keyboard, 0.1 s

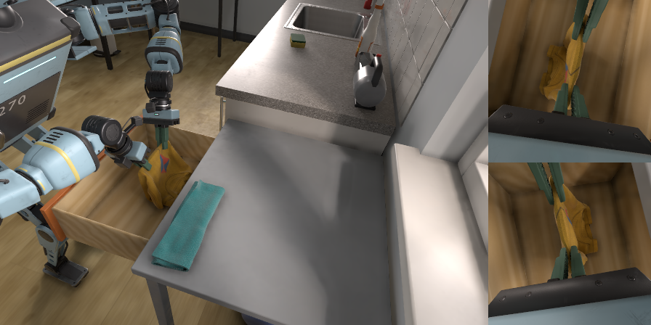R -255 663 687, 31 89 34, 93 -21 -31, 7. L -223 662 792, 5 89 -46, -93 20 30, 8. Base. Camera 1437, 5 67 74, 100 -8 0

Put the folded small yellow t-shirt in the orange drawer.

R> a3 f3 w1 x1 L> a3 f3 w1 x1
